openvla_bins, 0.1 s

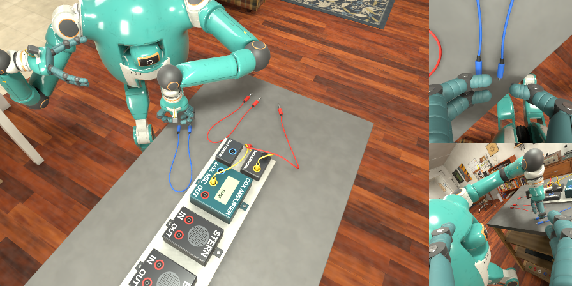R -413 -258 906, 97 -7 23, 12 97 -21, 126, tips 0 -75 146, 12 74 147, -12 74 147. L -132 -78 1036, -2 47 88, -100 5 -5, 22, tips 0 20 129, 12 -19 130, -12 -19 131. Base. Camera 849, 1 -59 -81

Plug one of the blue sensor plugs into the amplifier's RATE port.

128 128 128 128 128 128 255 128 128 128 128 128 128 128 128 128 128 131 131 128 131 130 44 128 128 128 128 128 128 128 128 128 128 128 128
